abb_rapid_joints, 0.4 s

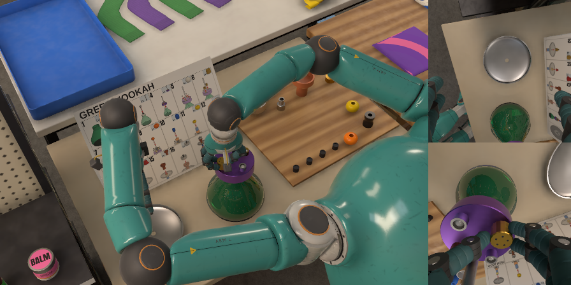R joints 141 10 -76 75 -83 98 -145, 414 183 213, 21 -11 -97, 50 87 1, 21, tips 0 -19 146, 12 18 147, -12 19 148. L joints 131 103 -81 103 -70 103 10, 453 405 273, 1 0 -100, 93 -36 1, 126, tips 0 75 145, 12 -74 147, -12 -74 147. Torso joints 347. Base. Camera -228 661 1231, 53 -37 -76, -63 -78 -5
T_ROB_R: MoveAbsJ [141.2,9.8,-76.2,75.1,-83.2,97.7,-144.9], vmax, fine, tool0;
T_ROB_R: g_MoveTo 20.6;
T_ROB_R: Set_thumb [0.0,-19.0,145.8];
T_ROB_R: Set_index [11.5,18.3,146.8];
T_ROB_R: Set_middle [-11.5,19.1,147.5];
T_ROB_L: MoveAbsJ [131.5,103.1,-81.2,103.0,-70.4,103.4,9.8], vmax, fine, tool0;
T_ROB_L: g_MoveTo 126.1;
T_ROB_L: Set_thumb [0.0,75.1,145.4];
T_ROB_L: Set_index [11.5,-74.0,146.6];
T_ROB_L: Set_middle [-11.5,-74.0,146.6];
Set_torso [347.2];
Set_base [0.0,0.0,0.0];

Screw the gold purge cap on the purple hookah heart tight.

T_ROB_R: MoveAbsJ [142.3,5.8,-77.5,65.6,-79.0,101.7,-122.3], vmax, fine, tool0;
T_ROB_R: g_MoveTo 4.5;
T_ROB_R: Set_thumb [0.0,-12.9,143.9];
T_ROB_R: Set_index [11.5,14.0,145.5];
T_ROB_R: Set_middle [-11.5,12.0,145.2];
